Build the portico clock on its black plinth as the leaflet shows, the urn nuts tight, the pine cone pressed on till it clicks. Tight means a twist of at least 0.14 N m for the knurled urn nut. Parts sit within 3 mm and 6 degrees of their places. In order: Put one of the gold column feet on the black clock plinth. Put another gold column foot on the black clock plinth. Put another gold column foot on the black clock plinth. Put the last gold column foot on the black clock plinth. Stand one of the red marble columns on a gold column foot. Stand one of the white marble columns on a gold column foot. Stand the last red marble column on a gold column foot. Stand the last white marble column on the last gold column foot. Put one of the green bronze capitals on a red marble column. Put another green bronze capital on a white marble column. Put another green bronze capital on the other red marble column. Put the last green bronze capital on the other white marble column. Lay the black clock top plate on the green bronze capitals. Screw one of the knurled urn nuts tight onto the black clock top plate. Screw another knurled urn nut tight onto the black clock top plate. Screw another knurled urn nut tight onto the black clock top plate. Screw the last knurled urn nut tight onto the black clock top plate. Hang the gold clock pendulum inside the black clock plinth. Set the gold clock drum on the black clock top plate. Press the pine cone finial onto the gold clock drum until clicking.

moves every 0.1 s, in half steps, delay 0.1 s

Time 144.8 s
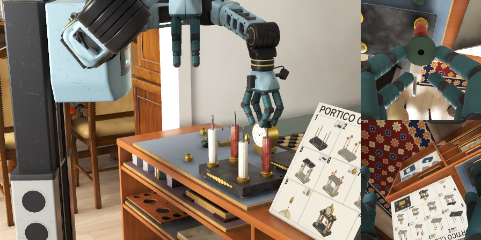C515 R500546555500600500502500600112t519434631i519566631m481566631r481434631e470520491 L550602626500600500559500419030t518523631i519477631m481483630r481518630e519532695

L497530501t500494499i500510498m500505499r500495499
L497524501t500491497i500514496m500509497r500490497
L497518501
L497510501t500493498i500511497m500503499r500497499
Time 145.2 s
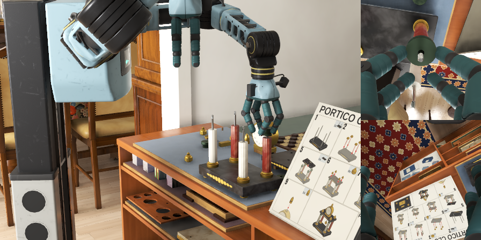C515 R500546555500600500502500600112t519434631i519566631m481566631r481434631e470520491 L550607626500600500559500419028t518522631i519478631m481488629r481513629e519535694

Lt501495499i500509498m500498501r500502501
Lt501496500i500507498m500496502r500505502
Lt500497500i500506499m500495502r500505502
Li500505498r500505501
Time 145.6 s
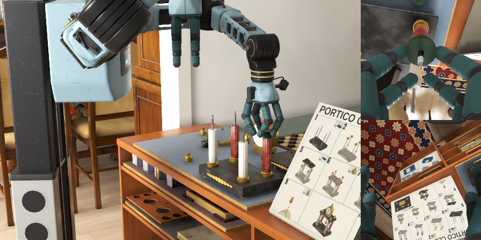C515 R500546555500600500502500600112t519434631i519566631m481566631r481434631e470520491 L550608626500600500559500419029t519523631i519478631m481487629r481513629e519535694

Lt500498499i500504499r500502500
Lt500499500i500501500m500501500r500499500
L498500504t500501500i500499500m500501499
Lt500503500i500497500m500499499r500501500
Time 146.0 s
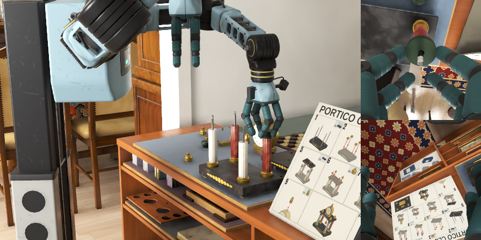C515 R500547555500600500502500600112t519434631i519566631m481566631r481434631e470521491 L550608626500600500559500419030t518523632i519477632m481486630r481515630e519535694

Lt500505500i500495500m500496500r500504500
Lt500511499i500489499m500485501r500515500
Lt500507500i500492500m500485502r500515501
Li500495500m500487501r500513501
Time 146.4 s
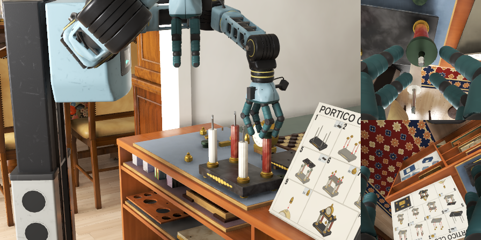C515 R501547555500600500502500600112t519434631i519566631m481566631r481434631e470521491 L550608626500600500559500419048t518532631i519469631m481476630r481525630e519535694

Li500499500
Lt500499500
L499496502m500498500
L497474505
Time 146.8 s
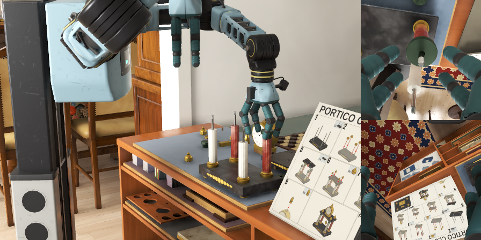C515 R500547555500600500502500600112t519434631i519566631m481566631r481434631e470521491 L550608626500600500559500419048t518532631i519468631m481469631r481531631e519535694

L494446511
L486428534
L479422559
L469432588
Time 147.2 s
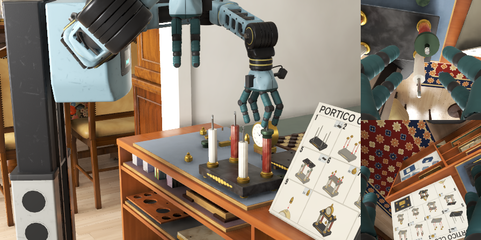C515 R501547554500600500502500600112t519434631i519566631m481566631r481434631e470521491 L549597631500600499559499419048t518532631i519468631m481468631r481532631e517530700

L462444604
L458462616e433482595
L457478622
L456494624
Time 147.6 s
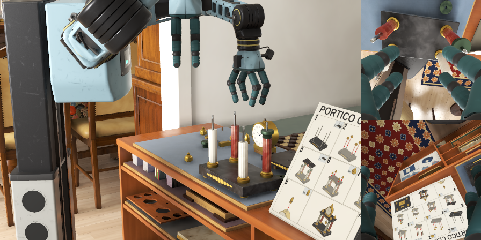C515 R500547555500600500502500600112t519434631i519566631m481566631r481434631e470521491 L542589650501600499559498419048t518532631i519468631m481468631r481532631e505527718

L454506623
L455518621
L455528621
L456540619
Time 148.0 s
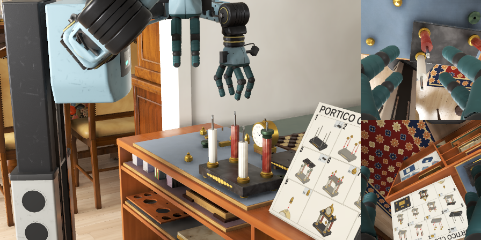C515 R500546555500600500502500600112t519434631i519566631m481566631r481434631e470521491 L535592672501600499559498419048t518532631i519468631m481468631r481532631e487531733

L456548615
L458556611
L459562610
L461568606
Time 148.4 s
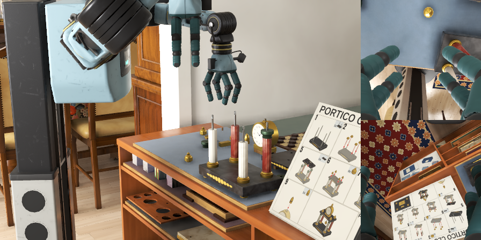C515 R500546555500600500502500600112t519434631i519566631m481566631r481434631e470521491 L528601692500600499559499419048t518532631i519468631m481468631r481532631e468538740

L463572603
L463576598
L464580596
L466582588
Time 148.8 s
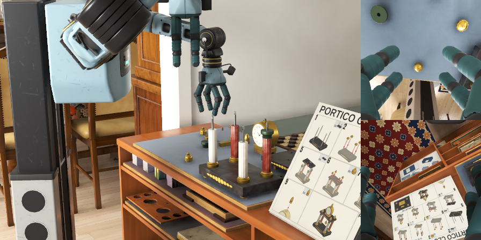C515 R500546555500600500502500600112t519434631i519566631m481566631r481434631e470521491 L522615709500600499559499419048t518532631i519468631m481468631r481532631e455540742

L469582583
L471578571
L477570560
L482560542
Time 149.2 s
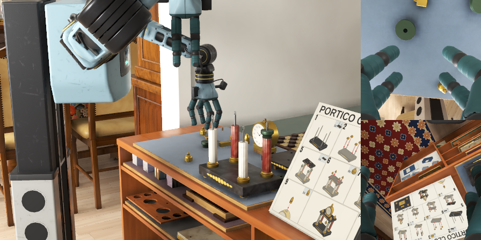C515 R500546555500600500502500600112t519434631i519566631m481566631r481434631e471521491 L517629723500600499559499419048t518532631i519468631m481468631r481532631e450541741

L487550529
L491530516
hold
L497502501
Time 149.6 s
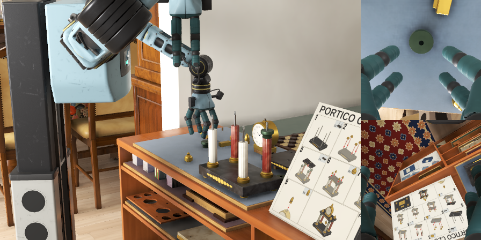C515 R501546555500600500502500600112t519434631i519566631m481566631r481434631e471521491 L515636727500600499559500419048t518532631i519468631m481468631r481532631e451541742

hold
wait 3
L499498497
L500498496
hold
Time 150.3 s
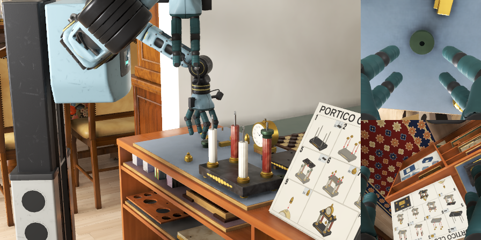C515 R500546555500600500502500600112t519434631i519566631m481566631r481434631e471521491 L515636727500600499559500419048t518532631i519468631m481468631r481532631e452541741

hold
hold
L496514498500502500500
L496530498500506500500
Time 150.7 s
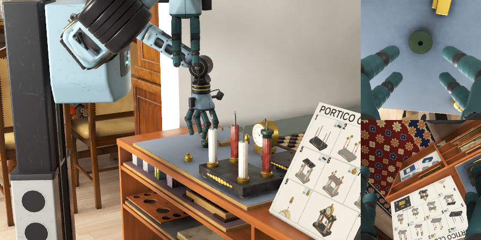C515 R500546555500600500502500600112t519434631i519566631m481566631r481434631e471521491 L515636726500600499559500419048t518532631i519468631m481468631r481532631e452541741

L496536500
L498534499
L498528499
L498522499
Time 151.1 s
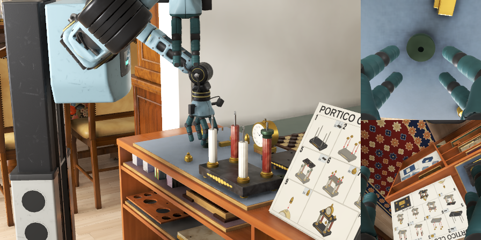C515 R501546555500600500502500600112t519434631i519566631m481566631r481434631e471521491 L515643726500600499557500418048t518532631i519468631m481468631r481532631e456542741

L498512499
hold
hold
hold
Lt500489500i500512500m500511500r500489500
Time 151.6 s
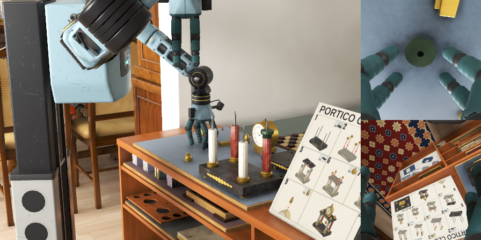C515 R500546555500600500502500600112t519434631i519566631m481566631r481434631e471521491 L515644726500600499557500418048t518532631i519468631m481468631r481532631e457542741

Lt500491498i500513497m500512498r500487498
Lt500496500i500504500m500503500r500496500
Lt500496500i500504500m500504500r500496500
Lt500490497i500514496m500513496r500487496
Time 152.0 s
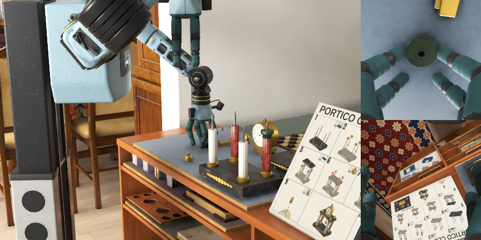C515 R500546555500600500502500600112t519434631i519566631m481566631r481434631e471521491 L515644726500600499557500418033t518525631i519476631m481476630r481523631e457542741

Lt500477491i500533485m500532486r500468485
Lt500470485i500543474m500540476r500459475
Lt500476489i500538479m500525485r500475485
Lt500480492i500533484m500514493r500487493
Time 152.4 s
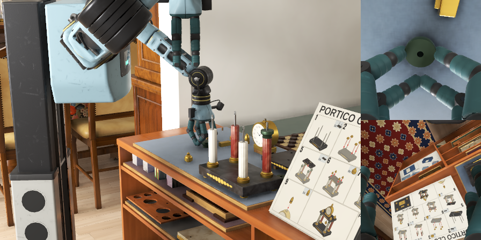C515 R501546555500600500502500600112t519434631i519566631m481566631r481434631e471521491 L515644726500600499557500418026t518520629i519478631m481494624r481504624e457542741

Lt500484495i500528488m500509497r500492497
L498486499t500486496i500524491m500505499r500495499
L498464499t500488497i500521493m500503500r500497500
L499440488t500490497i500518494m500500501r500500501
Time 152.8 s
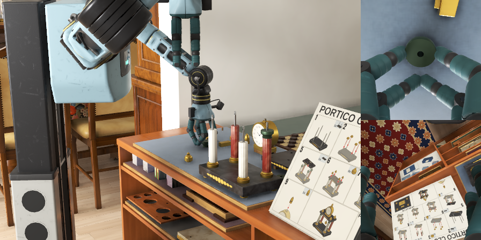C515 R501546555500600500502500600112t519434631i519566631m481566631r481434631e471521491 L515642726500600499557500418027t518521630i519478631m481493626r481506626e456541741

L502420471t500492498i500514496m500497501r500503501
L506412447t500494499i500511497m500494502r500506502
L510412423t500496499i500509498m500492502r500507502
L512418406t500497500i500507499m500492503r500508503
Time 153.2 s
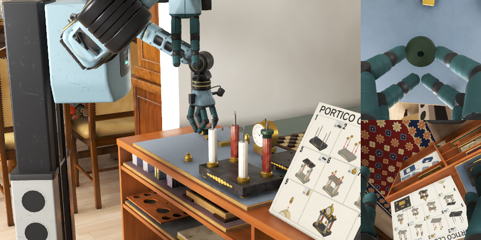C515 R500546555500600500502500600112t519434631i519566631m481566631r481434631e471521491 L516628718500600500557500418028t518522631i519478631m481489628r481511628e451540741

L512422397i500506499m500494502r500506502
L512428393t500496499i500508498m500498501r500503501
L511430390500498500500
L513434387t500496499i500507498m500499500
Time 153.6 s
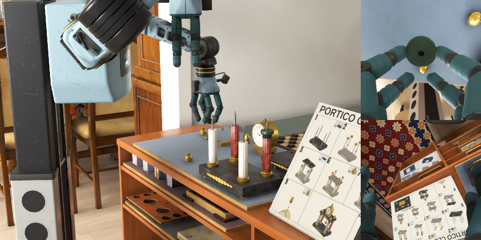C515 R501546555500600500502500600112t519434631i519566631m481566631r481434631e471521491 L519615700500600500557500418029t518522631i519478631m481484630r481516630e458540741

L513436387r500501500e590490489
Re498498499 L514438385i500508498m500500499r500499500e599482481
L514440385t500495499e607476471
L513442387i500509497m500502499r500498499e606472464
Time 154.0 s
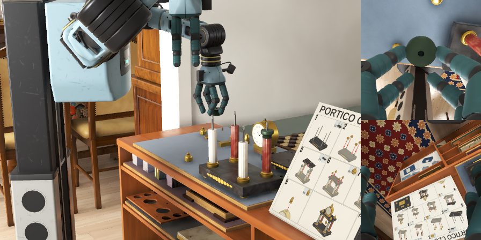C515 R501547555500600500502500600112t519434631i519566631m481566631r481434631e470520491 L522604680500600500557500418029t518522631i519478631m481484629r481515630e474537739

L513444384t500494499
L512446381
L513448380497498501500
L514450381t500495499i500508498m500500501r500501501
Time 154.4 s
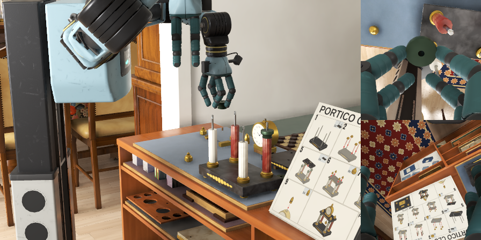C515 R501546555500600499502501600112t519434631i519566631m481566631r481434631e470521491 L524594659500600501558501418028t518522631i519478631m481485629r481514629e494532729

L515454379t500496499i500507498m500499501r500502501
L514458378m500498501r500503501e585468401
L515464376t500497499i500505499m500497501r500503501e577472396
L514474378m500497501r500503501e566476390
